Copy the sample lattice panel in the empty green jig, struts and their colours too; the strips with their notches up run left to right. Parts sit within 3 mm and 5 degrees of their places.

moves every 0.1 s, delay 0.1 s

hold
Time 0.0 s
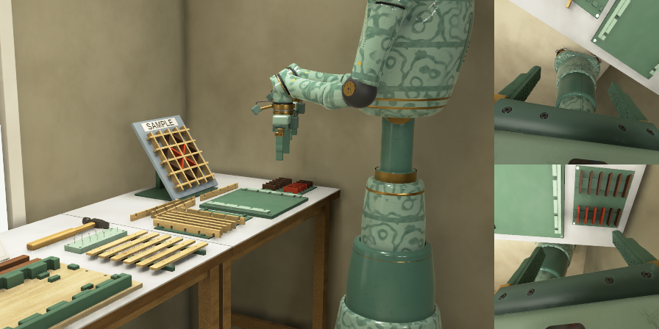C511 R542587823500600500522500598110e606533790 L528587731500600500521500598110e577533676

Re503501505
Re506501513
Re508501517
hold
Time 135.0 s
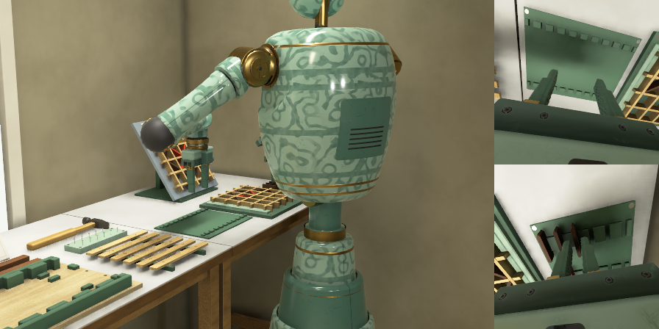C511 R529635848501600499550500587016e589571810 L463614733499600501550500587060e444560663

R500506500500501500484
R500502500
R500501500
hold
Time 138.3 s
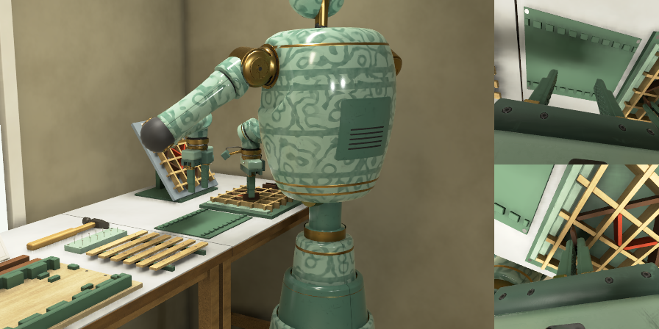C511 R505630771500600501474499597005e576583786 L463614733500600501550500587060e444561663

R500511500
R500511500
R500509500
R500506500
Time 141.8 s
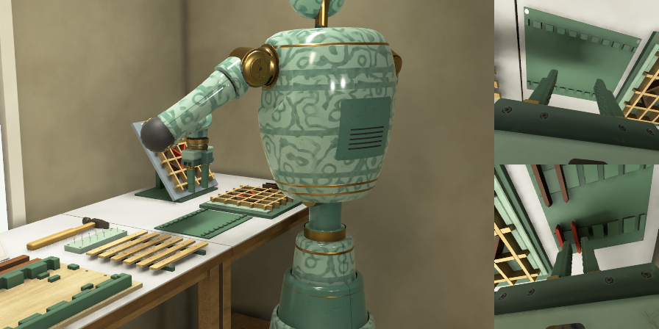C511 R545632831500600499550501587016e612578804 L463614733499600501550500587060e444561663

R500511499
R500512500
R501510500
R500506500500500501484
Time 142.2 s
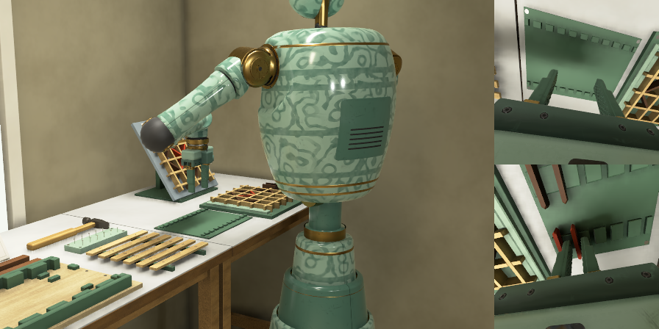C511 R545637831501600500550500587016e611579803 L463614733499600501550500587060e444561663

R500503500
hold
hold
R501498499
R501492499
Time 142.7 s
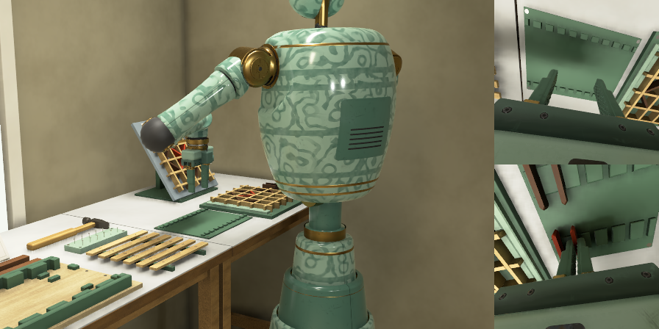C511 R545637831500600500550500587005e612579802 L463614733499600501550500587060e444561663

R500485499
R496477495500497500500
R492473489499494499500
R486479481499489499500
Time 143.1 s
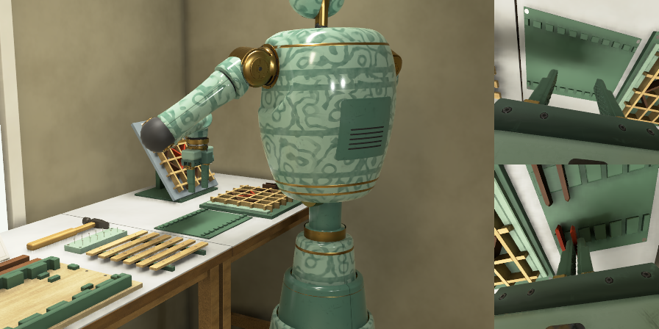C511 R544630829500600500547500588005e612578805 L463614733499600500550500587060e444561663

R480489473500484500500
R477495468500481500500e482506493
R477498467500481500500
R477499467500482500500
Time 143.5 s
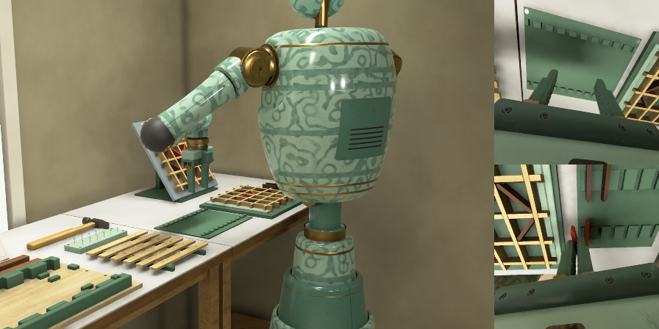C511 R535625818501600500525500597005e605579803 L463614733499600500550500587060e444560663

R477500468500482500500
R476500468499481500500
R477500469499481500500
R478500469500482500500
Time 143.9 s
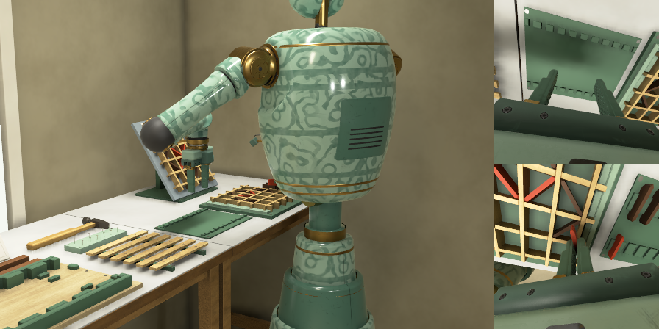C511 R525625804501600500497500600005e596581800 L463614733499600500550500587060e444560663

R480502471500484501500
R485506479500488501500
R491510487500493500500
R497507495500497500500
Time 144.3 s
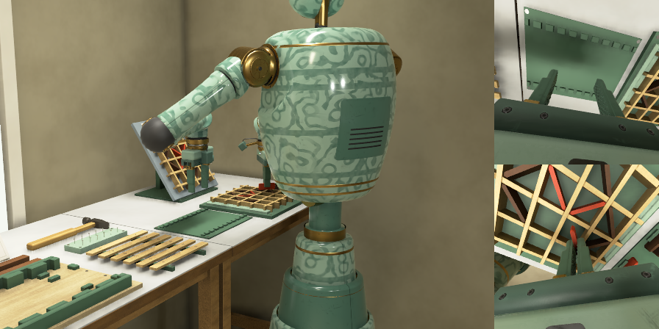C511 R518627793501600501476500597005e589582796 L463614733499600501550500587060e444560663

R499502498
hold
hold
R501501501
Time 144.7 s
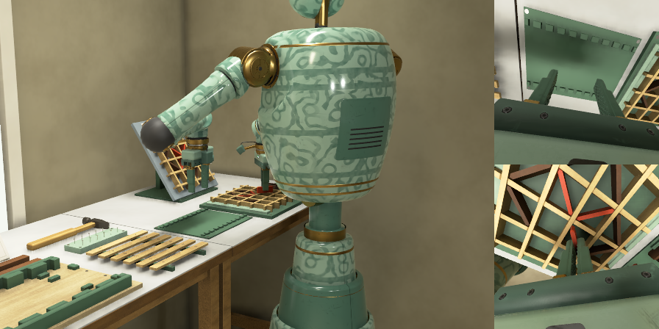C511 R517628792501600500475500597005e589582796 L463614733499600501550500587060e444560663

R501504501
R501507500
R500509499500500501500
R500511500
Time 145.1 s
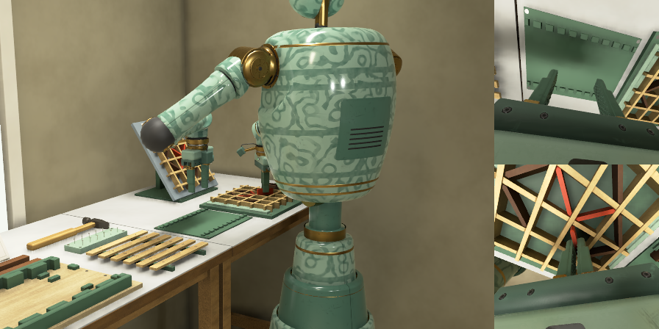C511 R517631793501600500475500597005e589582795 L463614733499600500550500587060e444560663

R500512500
R500509500
R500506500
hold
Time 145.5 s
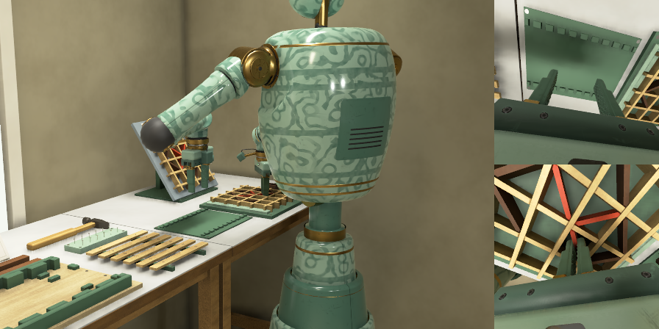C511 R517635793500600501475500597005e590583794 L463614733499600501550500587060e444560663

hold
R501500500500500500510
R501498500500500500507e500502497
R501492500
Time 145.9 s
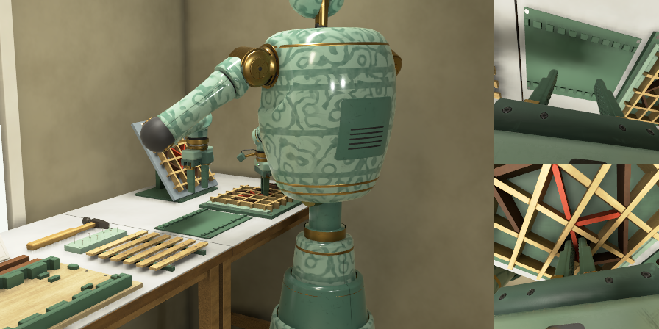C511 R517635793500600501475499597012e590584793 L463614733500600500550500587060e444561663

R500486500
R501480505500503500500
R502478513500506500504
R504485525500511499500
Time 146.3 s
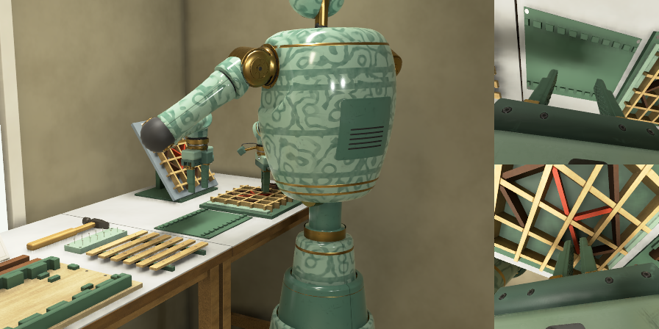C511 R518628795500600501479499598015e590582796 L463614733500600501550500587060e444560663

R506495535499516499500
R507499541500518500500
R508500542500519500500
R507499542500519500500
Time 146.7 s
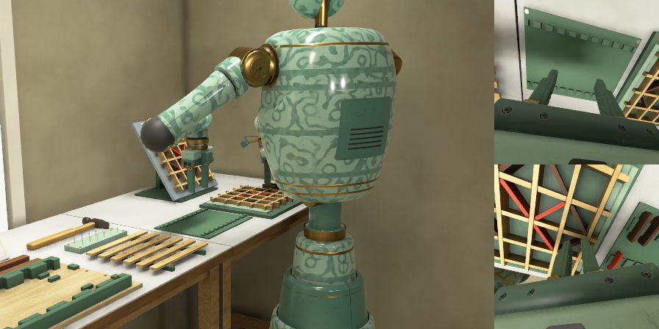C511 R520626812501600500505500600016e592579801 L463614733499600501550500587060e444560663

R507499541500519500500
R507499541501518500500
R507500540501518500500
R507502540501518500500
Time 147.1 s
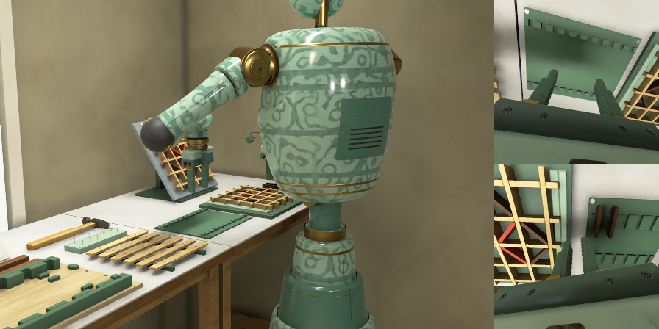C511 R523626830501600500532500595016e591575806 L463614733499600501550500587060e444560663

R507505537500517500500
R505509527500512501500
R503512515501507501500
R501508506
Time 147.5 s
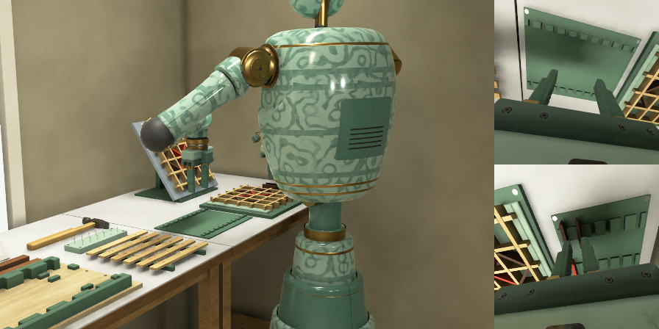C511 R526630842501600499550500587016e589572808 L463614734499600500550500587060e444560663

hold
hold
hold
hold
R500504500
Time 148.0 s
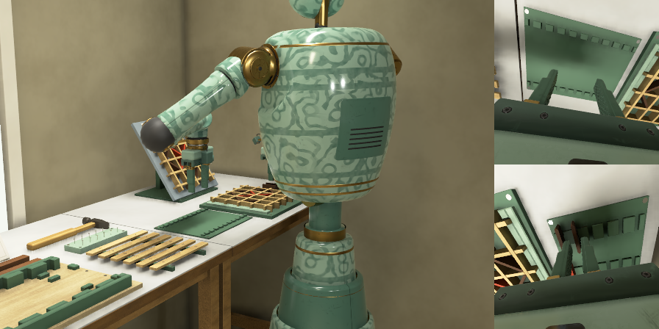C511 R526631842500600500550500587016e589572808 L463614733499600500550500587060e444560663

R500508500
R500511499500500499500
R500512499
R500509500
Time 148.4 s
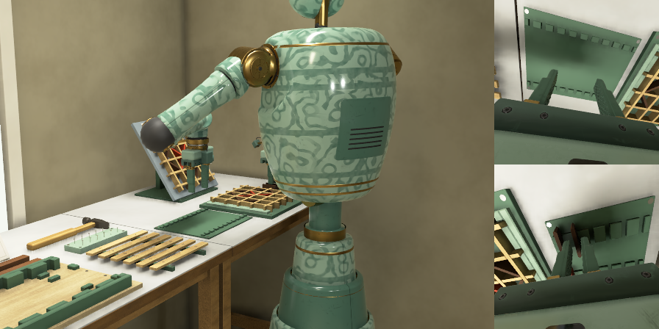C511 R526636842501600500550500587016e588573807 L463614733499600501550500587060e444560663

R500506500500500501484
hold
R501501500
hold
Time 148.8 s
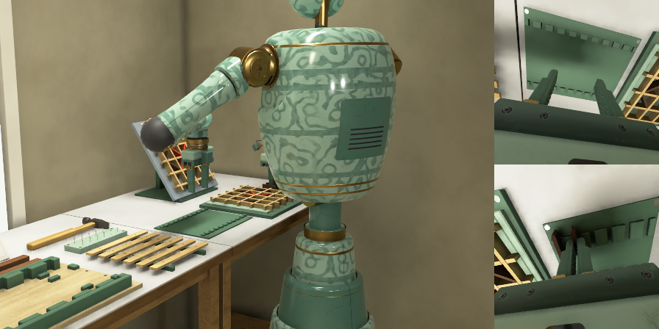C511 R526637842501600500550500587005e588573807 L463614733499600501550500587060e444560663

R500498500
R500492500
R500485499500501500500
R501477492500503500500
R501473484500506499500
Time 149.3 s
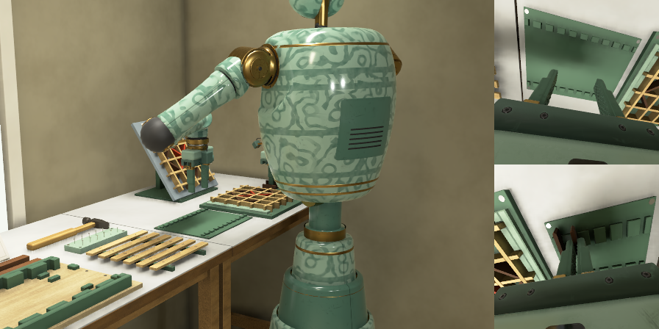C511 R525633842500600500551500586005e590573807 L463614733500600500550500587060e444560663

R502480471500511499500
R502489459499516500500
R502495454499519500500
R502498453499519499500e507517481
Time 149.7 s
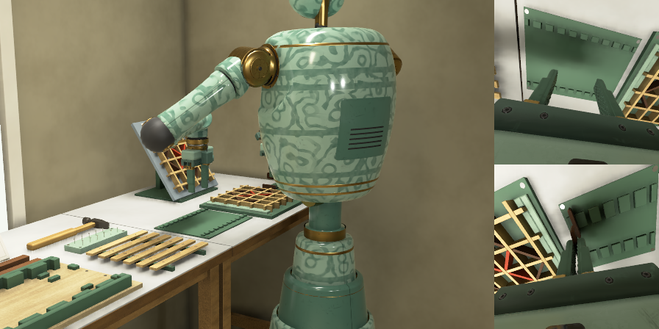C511 R526625828500600501566500575005e595578803 L463614733500600500550500587060e444560663

R502500452499519499500e506516479
R502501452499519499500e505514480
R503501452499519500500e504513480
R503501452500519500500
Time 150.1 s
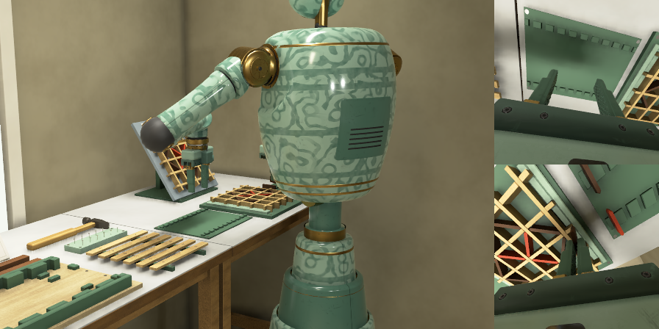C511 R527625811501600500583499556005e597583796 L463614733499600501550500587060e444560663

R502501454500518500500
R502503458499516499500
R501507469499512499500
R500510481500507500500
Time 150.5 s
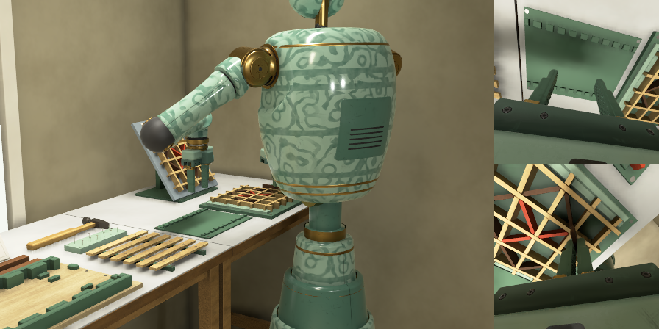C511 R528626789501600500595499530005e598589786 L463614733500600501550500587060e444561663

R501507492500503500500
hold
R500500500
hold
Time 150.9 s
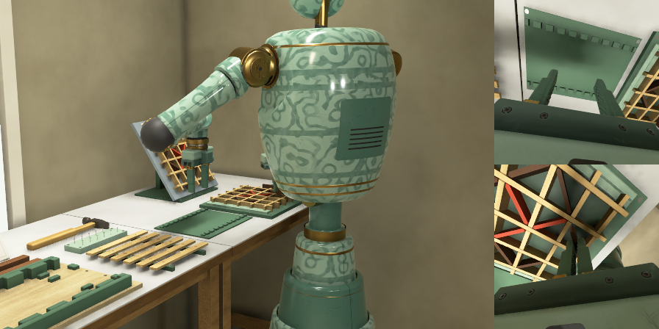C511 R528629786501600500597499526005e599590784 L463614733499600501550500587060e444561663

R500500500
R500501500500501501500
R500504500
R500507500
R501509500
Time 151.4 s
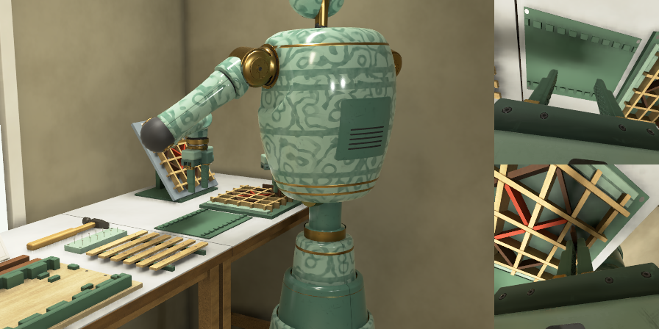C511 R528630786500600500597500525005e599590784 L463614733499600501550500587060e444561663

R501511500
R500512500
R500509500
R500506499
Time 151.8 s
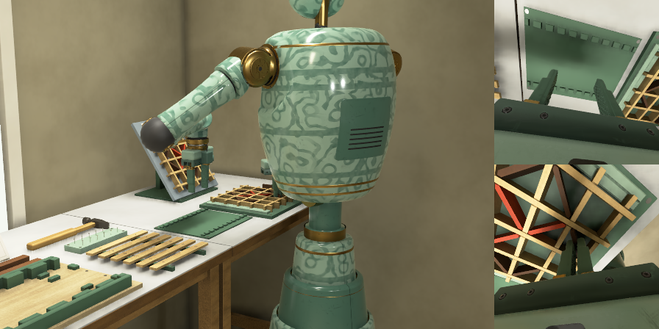C511 R528635786500600500597500525005e600590783 L463614733499600501550500587060e444561663

R501503500
hold
hold
R501500500500500500510
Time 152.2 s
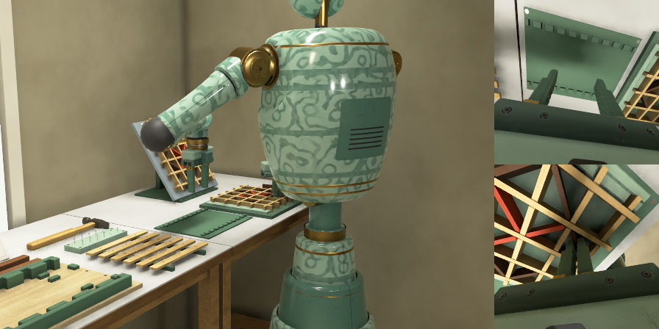C511 R528635786500600500597500525005e600590783 L463614733499600501550500587060e444561663

R500499500500500500507
R500493500
R500485500500499500500
R502480504500497500500
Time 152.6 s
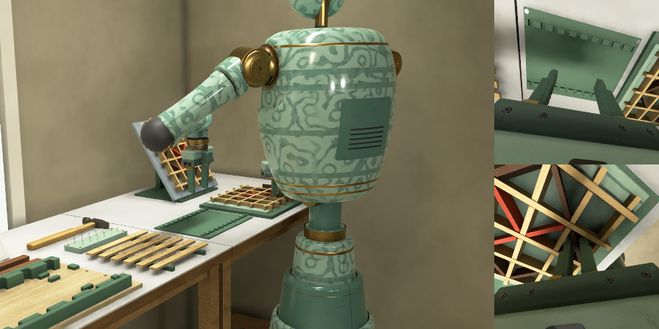C511 R528634787500600500597500525012e600590784 L463614733500600500550500587060e444561663

R504480510500494500504
R507487520500489500500
R510495529500484500500
R512500532500481499500e510493515
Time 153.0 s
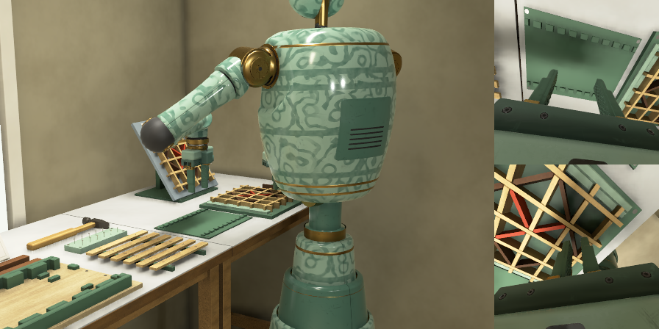C511 R530627791500600500594500534016e601588788 L463614733500600501550500587060e444561663

R511500532500481500500
R511499532500481500500
R512499532500482500500
R512500532500482500500
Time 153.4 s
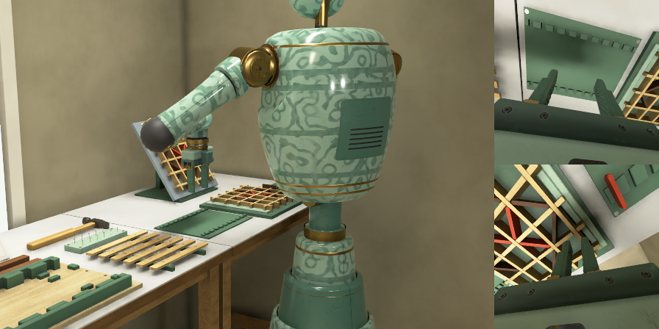C511 R535627807500600500578500562016e606584796 L463614733499600501550500587060e444560663

R511500532500482500500
R511501531501482500500
R510504528501483500500
R507508521500488500500
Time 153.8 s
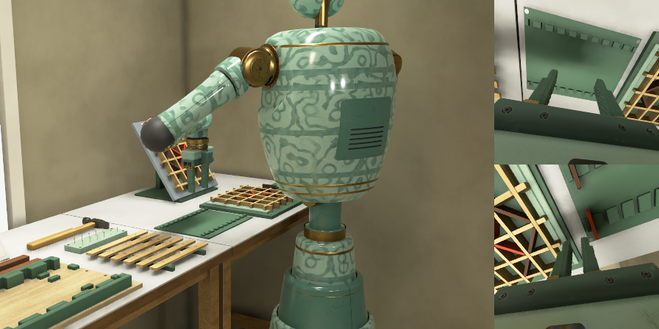C511 R540628821500600500558500581016e609580801 L463614733499600501550500587060e444560663

R505511512500493500500
R503508506
hold
hold
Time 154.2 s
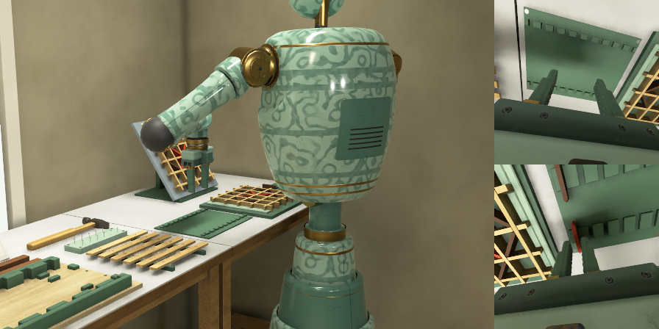C511 R542631826501600499551500586016e610580801 L463614733499600501550500587060e444561663

hold
hold
R500504499
R500508499500499500500
R500511499
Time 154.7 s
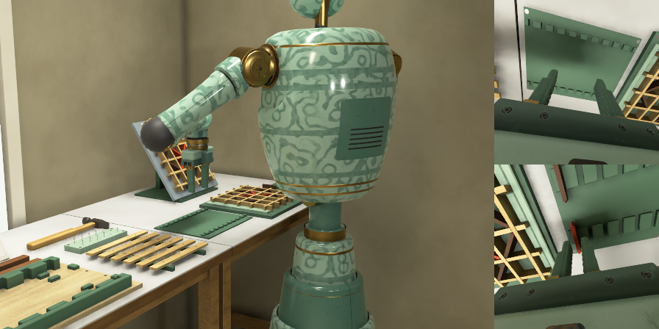C511 R542632825501600500551500586016e610581801 L463614733499600501550500587060e444561663

R500511500
R500509500
R500506500501500500484
R500503499
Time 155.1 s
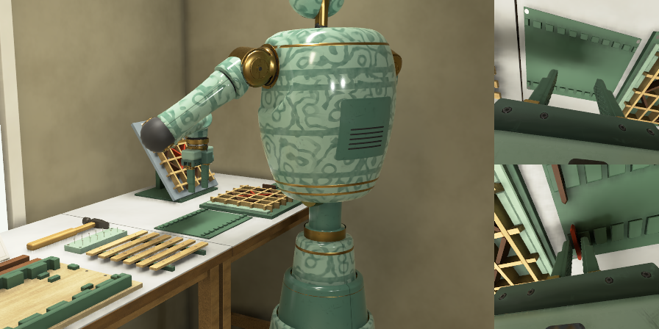C511 R542637825501600500550500587015e609581800 L463614733499600501550500587060e444561663

hold
hold
R500499500
R500493500
R500485499
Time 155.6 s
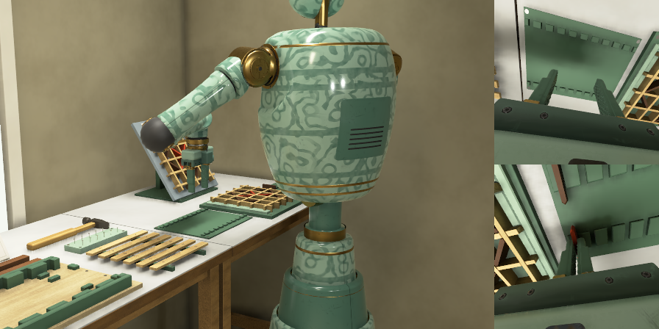C511 R542637825501600500550500587005e610581800 L463614733499600500550500587060e444561663

R496477494500503500500
R492474488500507500500
R484479478499511500500e487503496
R478488469499516500500
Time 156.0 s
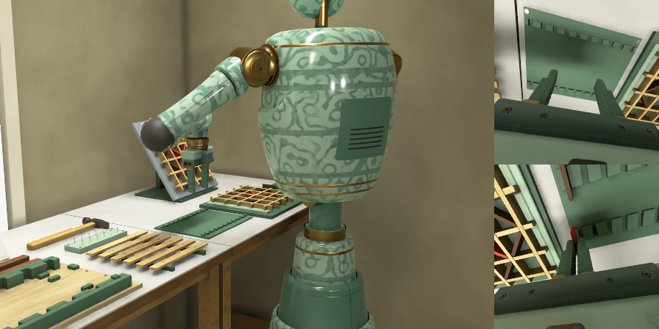C511 R539627822500600501556499583005e607581800 L463614733499600500550500587060e444560663

R475495464500518500500
R475499464500518500500
R475500464499518500500
R474500463499519500500
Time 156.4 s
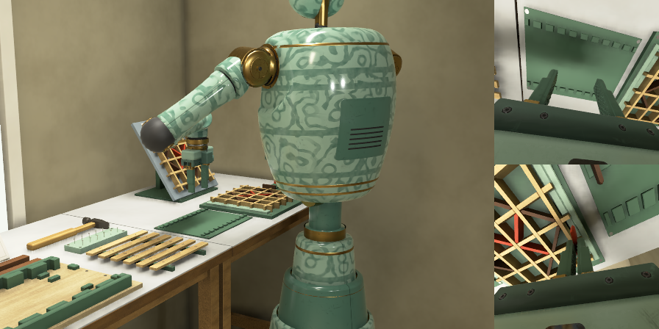C511 R530625808500600500574499568005e600583796 L463614733499600500550500587060e444560663

R475500464500518500500
R475500464500518500500e475507477
R476500465500518500500
R478502468500517500500
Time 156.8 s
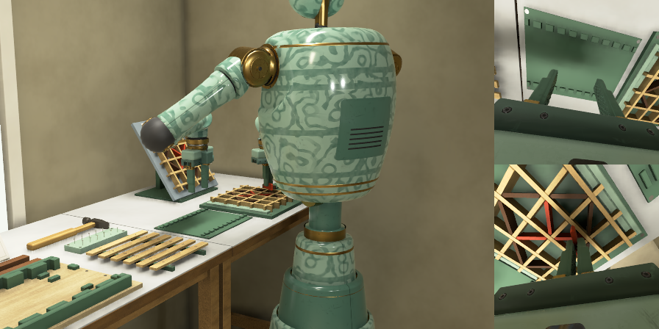C511 R517625791501600500591500542005e586587786 L463614733499600500550500587060e444561663

R484506476500512501500
R490509486500507501500
R496506494
R499502498
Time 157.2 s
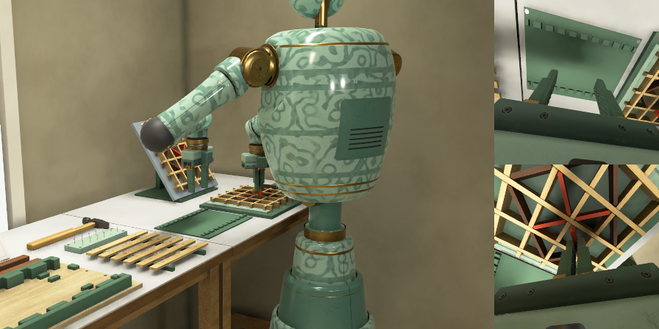C511 R511628782501600500596499527005e582587781 L463614733499600501550500587060e444561663

hold
hold
R501501500500501500500
R501504501
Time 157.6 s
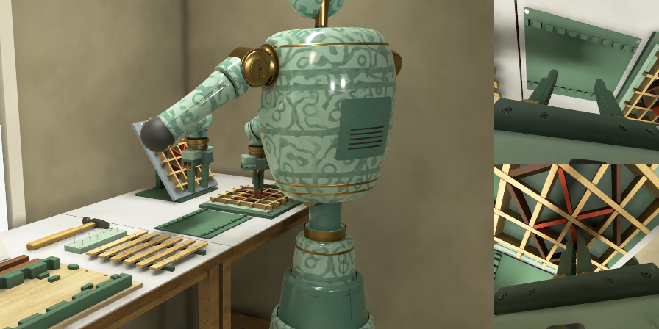C511 R511629782500600500596500526005e582587781 L463614733499600501550500587060e444560663

R501507501501501500500
R500509500
R500511499
R500511500
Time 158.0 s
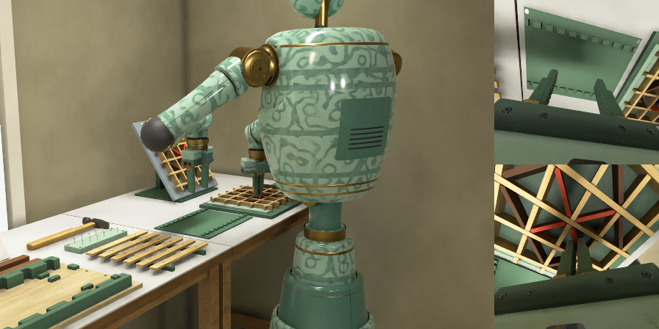C511 R511633782500600501597499526005e583588781 L463614733499600501550500587060e444561663

R501509500
R500506500
hold
R500502500
